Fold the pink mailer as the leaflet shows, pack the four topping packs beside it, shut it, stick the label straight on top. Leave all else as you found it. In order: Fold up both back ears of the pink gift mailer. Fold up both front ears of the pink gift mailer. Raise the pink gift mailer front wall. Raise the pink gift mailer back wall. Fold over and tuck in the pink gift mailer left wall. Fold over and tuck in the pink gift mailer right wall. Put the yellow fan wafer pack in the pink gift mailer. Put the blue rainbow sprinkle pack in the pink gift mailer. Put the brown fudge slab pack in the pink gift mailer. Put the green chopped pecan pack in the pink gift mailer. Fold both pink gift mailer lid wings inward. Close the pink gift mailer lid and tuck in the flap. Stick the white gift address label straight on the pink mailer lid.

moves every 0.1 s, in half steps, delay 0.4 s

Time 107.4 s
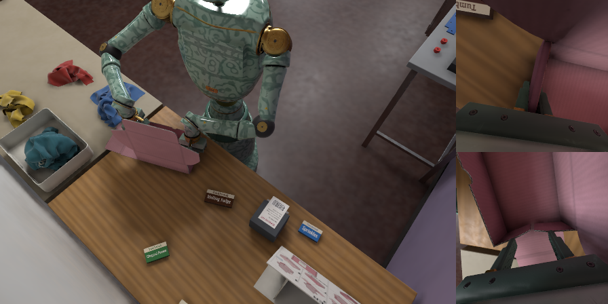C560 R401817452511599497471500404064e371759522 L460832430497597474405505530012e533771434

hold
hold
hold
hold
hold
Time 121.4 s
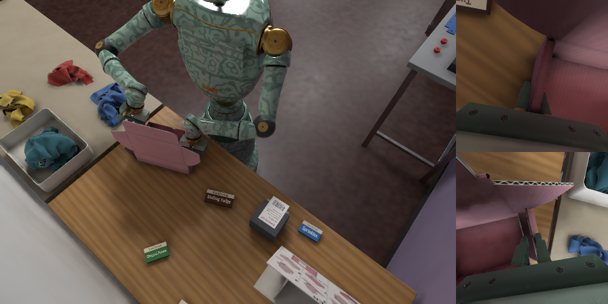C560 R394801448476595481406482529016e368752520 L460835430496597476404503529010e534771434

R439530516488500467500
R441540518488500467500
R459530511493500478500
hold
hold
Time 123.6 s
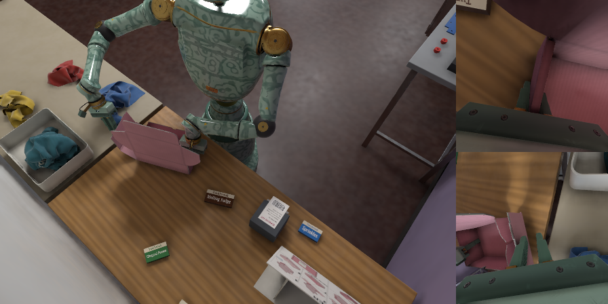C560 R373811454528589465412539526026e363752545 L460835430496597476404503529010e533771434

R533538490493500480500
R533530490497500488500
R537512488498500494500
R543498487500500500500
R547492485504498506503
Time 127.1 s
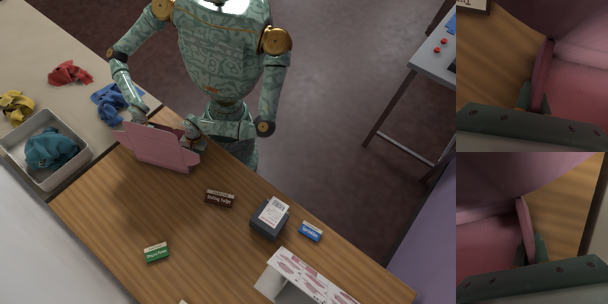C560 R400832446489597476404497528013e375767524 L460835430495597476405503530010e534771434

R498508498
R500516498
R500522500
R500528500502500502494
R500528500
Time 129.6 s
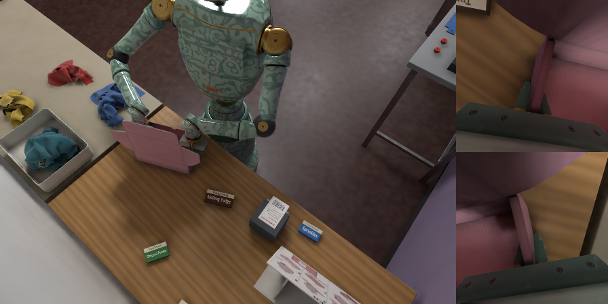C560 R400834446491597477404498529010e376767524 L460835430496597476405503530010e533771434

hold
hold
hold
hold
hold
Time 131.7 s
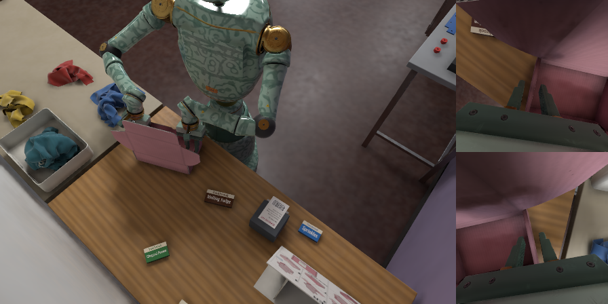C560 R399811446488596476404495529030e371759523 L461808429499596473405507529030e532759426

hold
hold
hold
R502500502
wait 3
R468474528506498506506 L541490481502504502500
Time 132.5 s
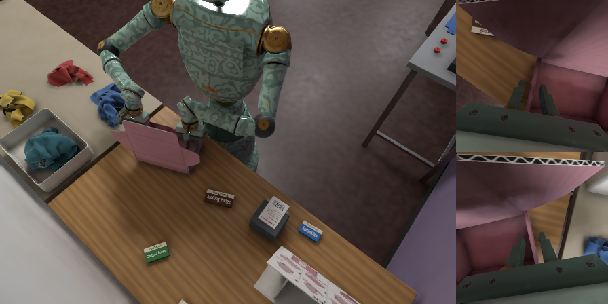C560 R399807446488596477404495529030e370757522 L461808429499596473405507529030e532758426

R436450554509498513513 L581480463504508502500
R424436567511496517500 L603474455506510502500
R424436567511496517505 L605476455506512502500
R422436567513496515500 L603476453506512502500
R422436567513498515506 L601476452506510502500
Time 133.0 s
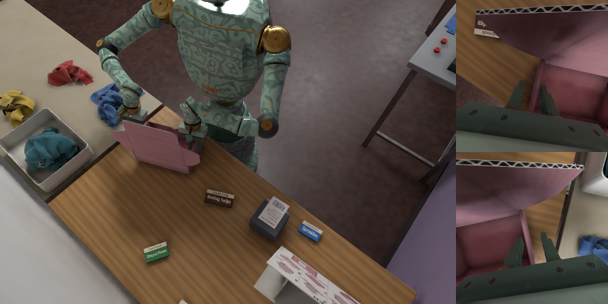C560 R394804450485597479404491528042e368755523 L466807426498597474405506531030e535758425

R422436567513498517500 L599476454504510502500
R421436569513496517506 L589480458504510502500
R421436569513496517500 L556486474
R419436569513498517506
R420436567513498517500
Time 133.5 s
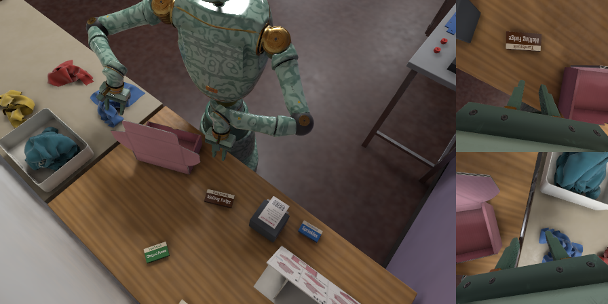C560 R375788467472595487406476523054e360741538 L492801415492598480408501540030e565752425

R420436567513496517507
R422434567513496517500
R422434567513498517505
R422436567513498517500
R422436567513498517507
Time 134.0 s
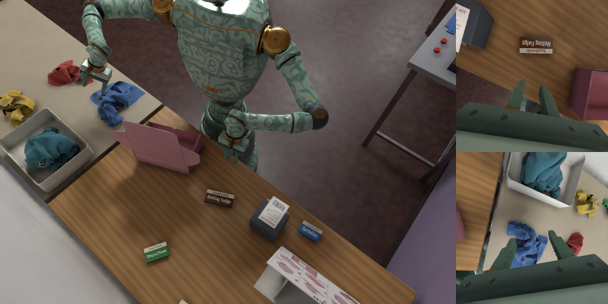C560 R354771484459591495410460517072e358729554 L501798410491598481410500543030e578748428

R424434567511496517500
R424434567511496517505
R424436567511498517500
R428440562511498517500
R453460539507498510500
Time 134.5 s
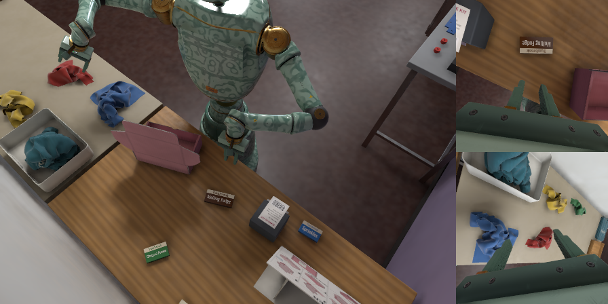C560 R334755501446584504416446509085e361722569 L501798410491598481410500543030e578748428

R483484515
hold
hold
hold
hold
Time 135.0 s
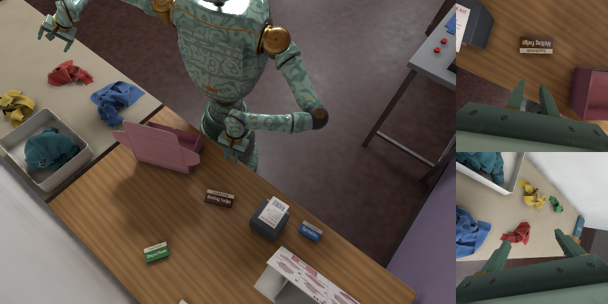C560 R318741515437577508423437502090e365717579 L501798410491598481410500543030e578748428

L502498500
hold
hold
hold
B501502504
B505507514
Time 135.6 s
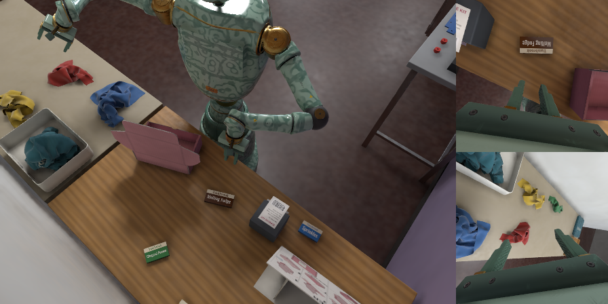C560 R318741514437577508423436502090e365717579 L501798410491598481410500543030e578748428

B511515529
B516523543
B520530556
B523536565
B525539572
B526541575
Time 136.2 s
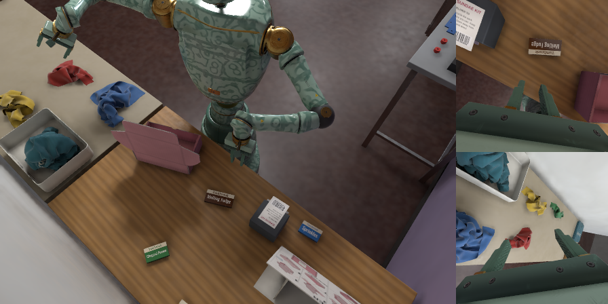C560 R321742501436577504423436498090e365717570 L510798407492598480408500538030e584748428

B526540575
B525538570
B522534562
B519528551
B514520538
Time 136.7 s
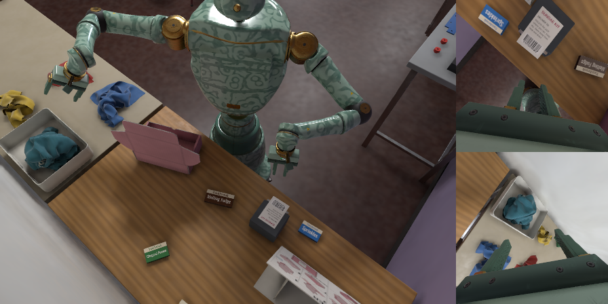C560 R348741440437577489426436479090e372717521 L554798395497598479401500514030e618748434

B509512523
L496498504 B504505510
B504502507
B507503513
B512506522
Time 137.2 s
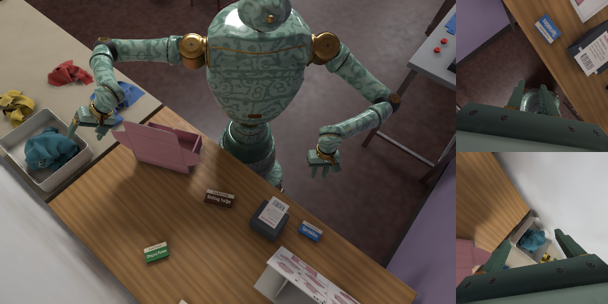C560 R377741399440577478431436465090e387717480 L588799393500598479400499496030e646748445

B517509530
B521511537
B524512543
B526514548
B529515552
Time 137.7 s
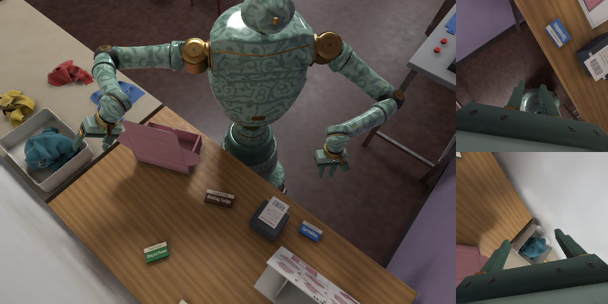C560 R385741388442577474433436462090e391717469 L596798393502598479400500490030e652748448

B530516555
B531517556
B531517556
B530516554
B528515551
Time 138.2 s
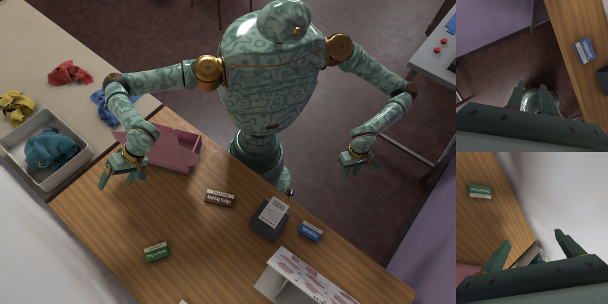C560 R414741353447577465440436451090e405717436 L621798394505598480403500474030e666748457

B525513546
B522511540
B519510534
B515508527
B510505518
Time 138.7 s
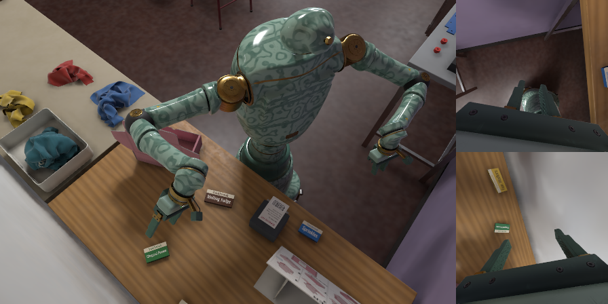C560 R454741319454577455451436440090e429717399 L649798399509598481410500456030e681748470

B505502509
hold
hold
hold
hold
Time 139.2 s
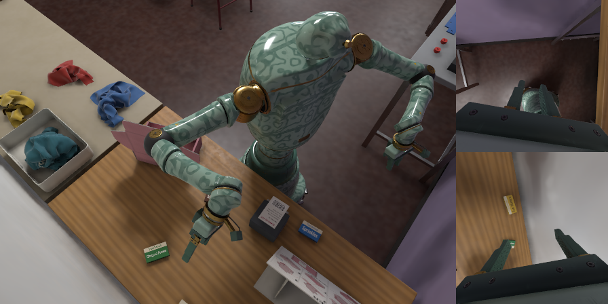C560 R476741306459577451457436436090e446717380 L663799405511598482415500447030e688748479

R497540486
R494580472
R492600463
R494600464
R492600465
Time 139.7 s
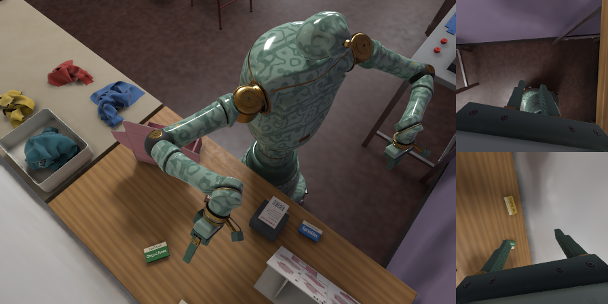C560 R476742305459577451457436436090e447717380 L663798405511598482415500447030e689748480

R492600465
R492602463
R492602463498500500500
R494600466
R494600466
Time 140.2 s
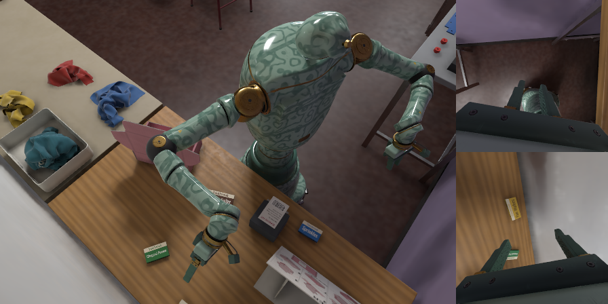C560 R474767296459577451457436436090e448720377 L663798405511598482415500447030e689748479

R494600466
R492600463
R492600463
R494594468e544546469
R497560480
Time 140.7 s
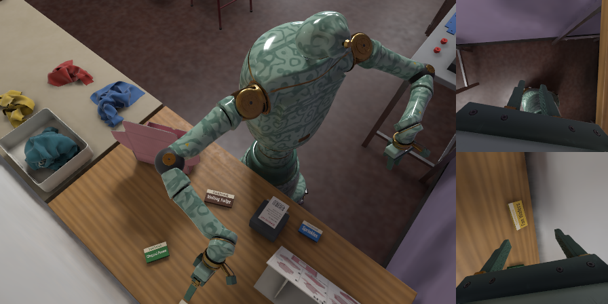C560 R473793287459577451457436436090e454727370 L662798405511598482415500447030e689748480

hold
R500502502
hold
R498502500500500500472
R491516489
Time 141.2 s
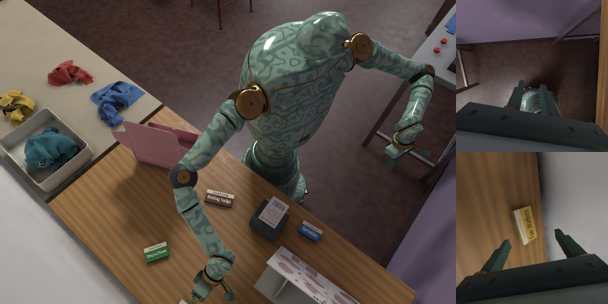C560 R471814279459577451457436436090e464738363 L663798405511598482415500447030e689748480

R481530481500500500462
R477536477
R478536475500500500474
R478536475
R477536477498500500493
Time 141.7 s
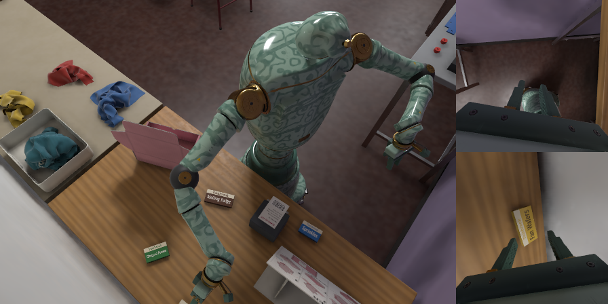C560 R470816278459577451457436436047e465739363 L663798405511598482415500447030e689748480

R483532483
R491528489
R496524494
R498520498
hold
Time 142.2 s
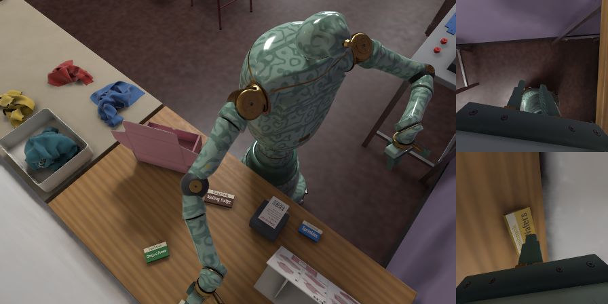C560 R464826271459577451457436436000e472746359 L662798405511598482415500447030e689748480

hold
hold
R515504519
R530504538
R539504549502500500500
R537504546
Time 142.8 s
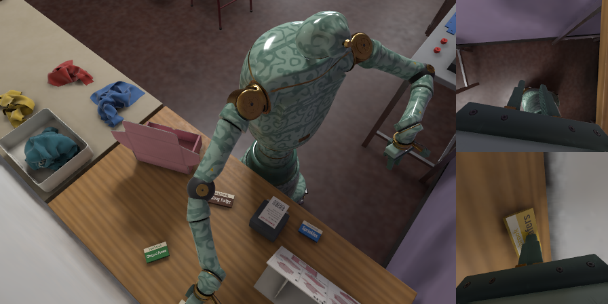C560 R464831270459576450457436437000e477751358 L663798405511598482415500447030e689748480

R539504547
R539506547
R539506547
R535506544
R522506529
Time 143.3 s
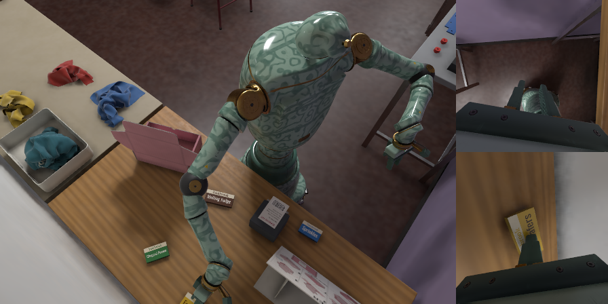C560 R470831278458576450457435437000e471748361 L662798405511598482415500447030e689748480

Re502496496
R502506504
hold
hold
R502488504513500491518
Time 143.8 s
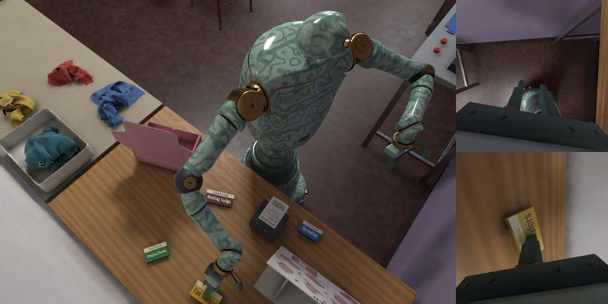C560 R479831289458576450457435437000e467747363 L663798405511598482415500447030e689748479

R504470506523500481534
R499464508526498474500
R496464506520496471512
R492470507514496469500
R489476509510496467511
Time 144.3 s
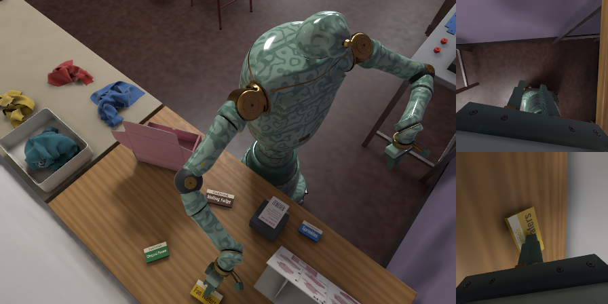C560 R480830289460578452456438435012e467745363 L663798405511598482415500447030e688748480

R485480509508494466500
R483482509506494466511
R483482509506494464500
R485482511506494464511
R485480509506494466500
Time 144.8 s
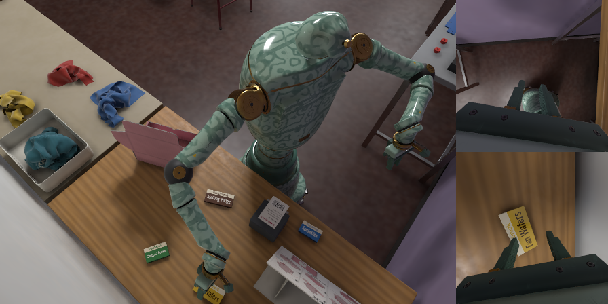C560 R478822291483592466445462425057e459736366 L663798405511598482415500447030e689748480

R483480509506496466511
R483480509506496464500
R485480509506494466500
R492486505503496478500
R498494502501498492500
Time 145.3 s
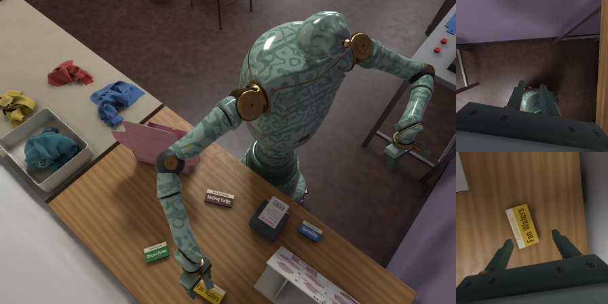C560 R474818293513595471441484421079e454730371 L662798405511598482415500447030e689748480

hold
hold
hold
R518520495500496500500
R537542490500492500500
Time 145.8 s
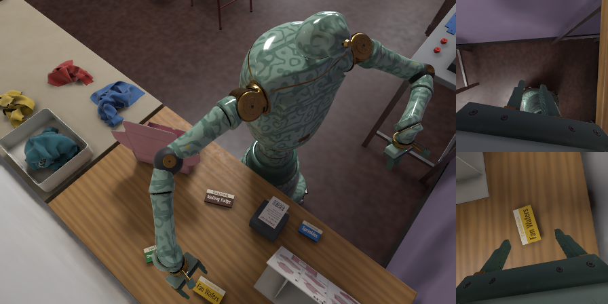C560 R471814295534591476442500419090e453730372 L662798405511598482415500447030e689748480

R545554485500490500500
R543552485500492500500
R535546488500492500500
R526540494
R514534497
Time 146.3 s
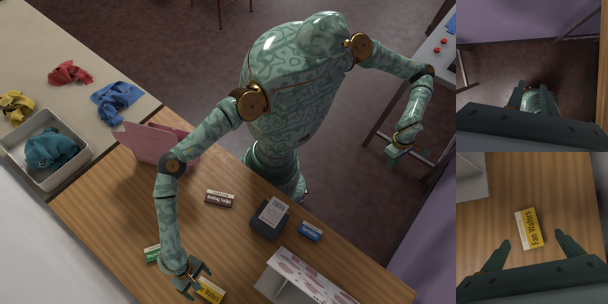C560 R476819293535591477445500417090e455733370 L662798405511598482415500447030e688748480

R506530498
R500526500498500500500
R500524502
R498514502
R500504500
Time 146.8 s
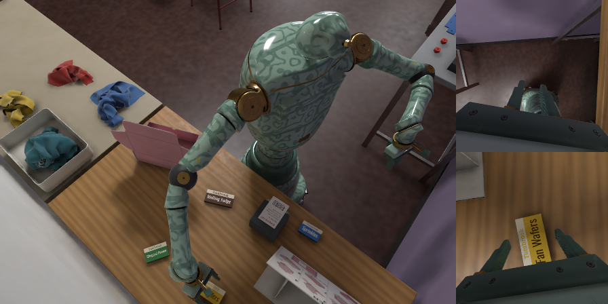C560 R483831291536591479449500414090e463743365 L662798405511598482415500447030e689748479

hold
R500498500500500500460
R500498500500500500460
R500500500500500500460
R500500500500500500475
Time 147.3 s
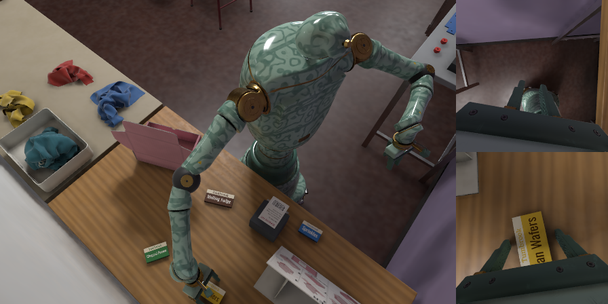C560 R483835291537591478449500414090e465747365 L662798405511598482415500447030e689748480

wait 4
R500498498
hold
hold
hold
R498472502
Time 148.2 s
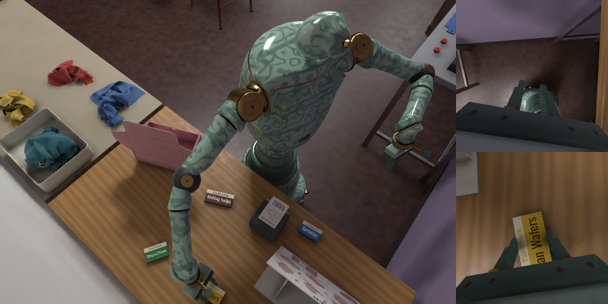C560 R483835291537591478449500414056e465747365 L662798405511598482415500447030e689748480

R494446504
R479430513
R468428526
R470416534502500500500
R487406539502502500500
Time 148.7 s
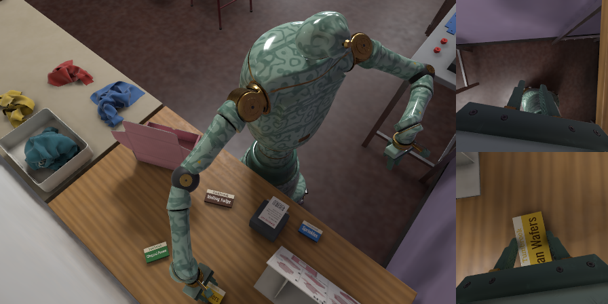C560 R483831291536591478449500414056e465746365 L662798405511598482415500447030e689748480

R520404539502504500500
R550410539504506500500
R566414536504506502500
R570416537504506502500e482466527
R570416537504506502500
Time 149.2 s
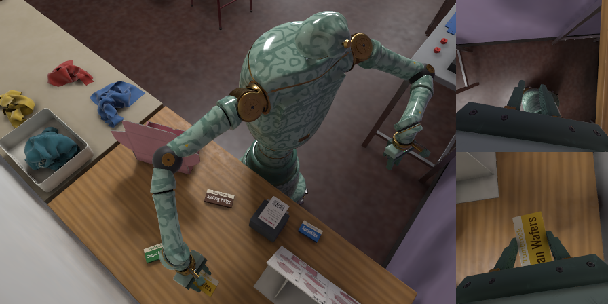C560 R478810298535591478447499415056e452729373 L662798405511598482415500447030e688748480

R570416535504506502500
R570418535504506502500
R572416535504508500500
R572416535504508500500
R570416535502506502500
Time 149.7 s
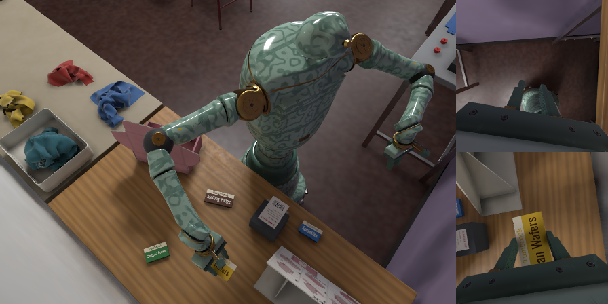C560 R495788307532592478442500418056e446716381 L662798405511598482415500447030e689748479

R570418535502506502500
R570418535504506502500
R572418535504506502500
R574418535504508502500
R578422537504510502500
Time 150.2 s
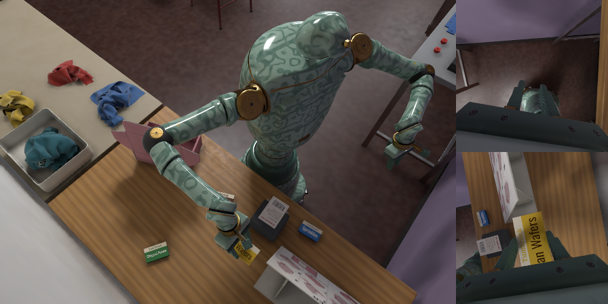C560 R513767316528593478437501422056e446714381 L662798405511598482415500447030e689748479

R582428539504510504500e583528417
R586438542506512506500
R591448544506516506500
R595466548506518506500
R599480550508522507500
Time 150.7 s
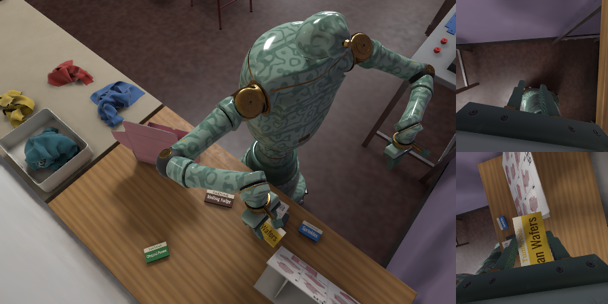C560 R531747325525594478431502427056e456724368 L662798405511598482415500447030e689748479

R599492552508524507500
R591496550508522507500
R558498532506514504500
R521498513
R500500502
